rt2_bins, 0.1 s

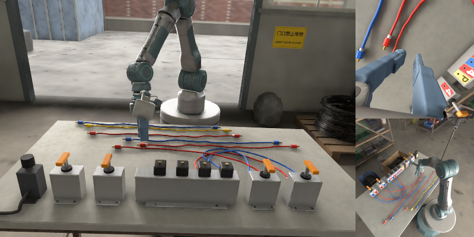R 502 -210 879, 23 8 -97, 92 31 24, 22. Base. Camera 1417 -108 1369, -91 2 -40, 1 100 4

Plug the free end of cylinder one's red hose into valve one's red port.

0 120 112 123 128 126 116 194 128 128 128
